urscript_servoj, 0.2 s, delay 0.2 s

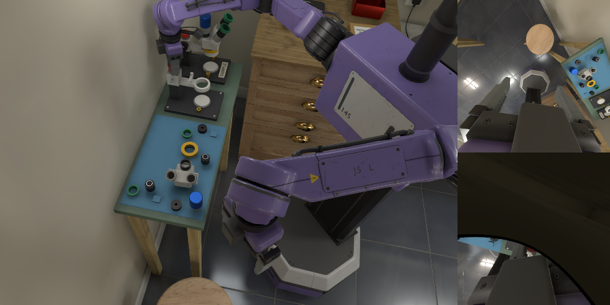R joints 128 103 54 97 -61 -112 45, 382 -583 164, 0 0 -100, -19 -98 0, 33. L joints 144 -1 24 63 18 -101 53, 576 113 405, 0 0 -100, 0 -100 0, 94. Torso joints 787. Camera 749 259 1012, -34 -44 -83, -84 53 6
servoj([2.2276, 1.7959, 0.9494, 1.6958, -1.0632, -1.9605, 0.7770]) # right
rq_move(167) # right
servoj([2.5177, -0.0135, 0.4157, 1.0973, 0.3142, -1.7594, 0.9207]) # left
rq_move(0) # left
set_torso([0.787])

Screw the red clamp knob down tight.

servoj([2.2172, 1.7978, 0.9608, 1.6990, -1.0615, -1.9622, 0.8739]) # right
rq_move(191) # right
servoj([2.5210, -0.0122, 0.4158, 1.1022, 0.3132, -1.7570, 0.9199]) # left
